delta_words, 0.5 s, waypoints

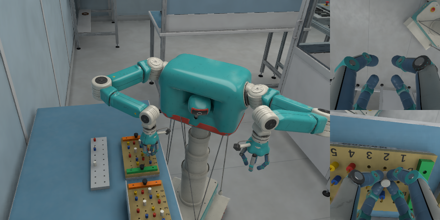R -39 972 1073, 1 100 0, -47 0 -88, 10, tips 0 -12 123, 13 0 123, 0 12 123, -11 0 123. L 358 802 833, 0 100 -1, -89 0 46, 32, tips 0 22 123, 22 0 123, 0 -23 124, -23 0 123. Base. Camera 1045, 2 56 83, 100 -4 0

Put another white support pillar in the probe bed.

R down 16 tipaway 1 close 10t500503499i497500499m500495497r506500497 L right 0 tipaway 0 open 1t500500500i500500500m500500500r500500500 B500500500
